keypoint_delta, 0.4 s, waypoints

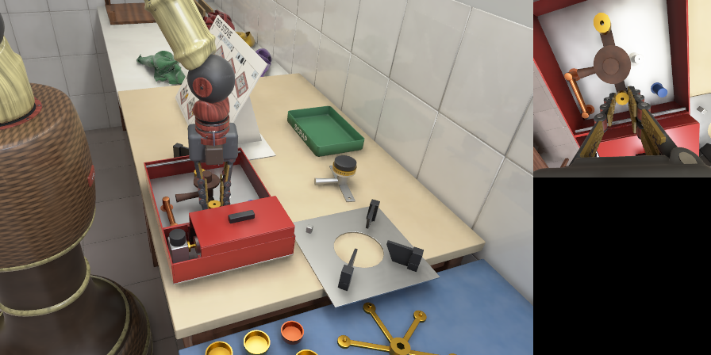R -80 575 701, 0 100 0, 99 0 17, 24. Base. Camera 632, 3 58 81, 100 -5 0

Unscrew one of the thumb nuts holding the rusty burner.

R499500500528500472473499529 B500500500
